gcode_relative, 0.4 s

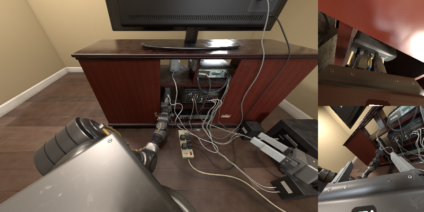R 493 -47 489, 25 97 -7, 87 -25 -43, 110. L 668 514 248, 81 58 12, -23 13 96, 18. Head 45 41. Camera 110 59 812, 53 53 -66, 70 -71 0

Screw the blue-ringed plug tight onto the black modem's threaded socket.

T2 G91 G1 X1.6 Y-1.0 Z-3.4 A-10.5 B-18.3 C1.6 S18.2
